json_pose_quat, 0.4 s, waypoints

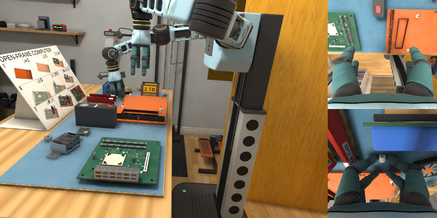R 546 -83 28, -20 0 -98, 0 -100 0, 21, tips 19 -19 131, 19 18 130, -19 16 131, -19 -16 130. L 394 250 243, 0 0 -100, 0 -100 0, 112, tips 19 66 131, 19 -66 131, -19 -66 131, -19 66 131. Base. Camera 294 1067 396, 1 -94 -35, -100 -3 6
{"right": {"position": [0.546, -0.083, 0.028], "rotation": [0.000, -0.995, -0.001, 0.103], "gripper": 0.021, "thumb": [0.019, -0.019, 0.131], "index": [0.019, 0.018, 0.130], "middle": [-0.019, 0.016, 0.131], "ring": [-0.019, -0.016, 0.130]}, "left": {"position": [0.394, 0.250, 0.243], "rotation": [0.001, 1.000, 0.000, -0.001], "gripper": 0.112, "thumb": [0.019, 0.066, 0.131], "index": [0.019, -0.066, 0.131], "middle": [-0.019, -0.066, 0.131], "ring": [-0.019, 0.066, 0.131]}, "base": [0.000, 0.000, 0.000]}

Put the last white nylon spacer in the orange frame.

{"right": {"position": [0.553, -0.084, 0.026], "rotation": [-0.002, -0.998, 0.001, 0.069], "gripper": 0.020, "thumb": [0.019, -0.018, 0.131], "index": [0.019, 0.018, 0.131], "middle": [-0.019, 0.019, 0.131], "ring": [-0.019, -0.018, 0.131]}, "left": {"position": [0.395, 0.250, 0.243]}}
